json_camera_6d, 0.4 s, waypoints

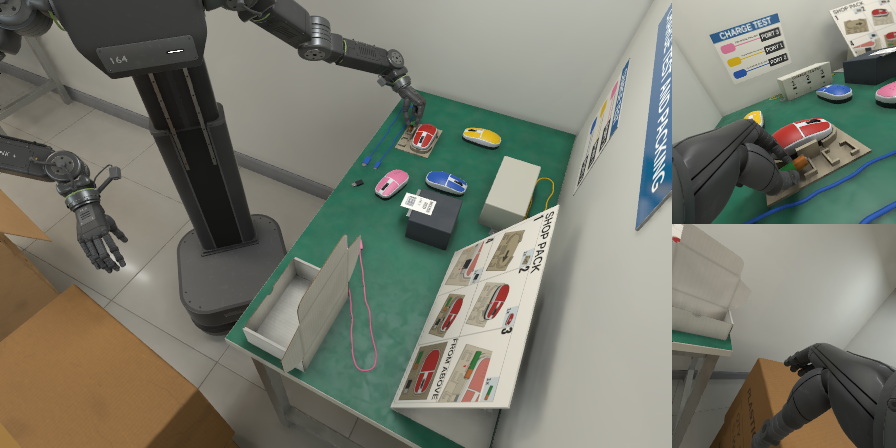R -466 59 904, 33 74 58, 32 50 -81, 81, tips 13 -10 103, 18 89 104, 3 90 105, -11 90 102, -24 88 86. L 248 -324 1345, -1 91 42, -87 -22 44, 3, tips 14 -28 105, 14 -49 106, 5 -38 53, -8 -35 47, -18 -35 43. Base. Camera 1676, -1 -62 -78
{"right": {"position": [-0.466, 0.059, 0.904], "rotation": [0.890, -0.450, 0.071, 0.316, 0.497, -0.808], "gripper": 0.081, "thumb": [0.013, -0.010, 0.103], "index": [0.018, 0.089, 0.104], "middle": [0.003, 0.090, 0.105], "ring": [-0.011, 0.090, 0.102], "little": [-0.024, 0.088, 0.086]}, "left": {"position": [0.248, -0.324, 1.345], "rotation": [-0.490, 0.365, -0.792, -0.872, -0.216, 0.440], "gripper": 0.003, "thumb": [0.014, -0.028, 0.105], "index": [0.014, -0.049, 0.106], "middle": [0.005, -0.038, 0.053], "ring": [-0.008, -0.035, 0.047], "little": [-0.018, -0.035, 0.043]}, "base": [0.000, 0.000, 0.000]}

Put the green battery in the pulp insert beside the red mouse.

{"right": {"position": [-0.466, 0.059, 0.904], "rotation": [0.890, -0.451, 0.070, 0.316, 0.498, -0.808], "gripper": 0.081, "thumb": [0.013, -0.010, 0.103], "index": [0.018, 0.089, 0.104], "middle": [0.003, 0.090, 0.105], "ring": [-0.011, 0.090, 0.102], "little": [-0.024, 0.088, 0.086]}, "left": {"position": [0.248, -0.318, 1.352], "rotation": [-0.509, 0.499, -0.702, -0.860, -0.249, 0.446], "gripper": 0.000, "thumb": [0.015, -0.041, 0.101], "index": [0.016, -0.037, 0.102], "middle": [0.005, -0.038, 0.053], "ring": [-0.008, -0.035, 0.047], "little": [-0.018, -0.035, 0.043]}, "base": [0.000, 0.000, 0.000]}
